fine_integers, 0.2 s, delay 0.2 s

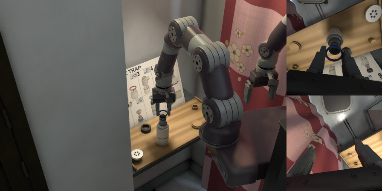R 272 -72 332, 0 0 -100, 0 100 0, 94. L 435 279 192, 1 0 -100, 17 99 0, 39. Base. Camera -700 585 1182, 78 -15 -61, -21 -98 -2
27182,-7198,33220,-3,-31402,26,9400,43455,27912,19229,2700,31219,7,3892,0,0,0

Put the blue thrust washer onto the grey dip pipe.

27185,-7184,33219,-1,-31407,24,9400,43384,28016,17811,2698,31219,-3,3103,0,6,1
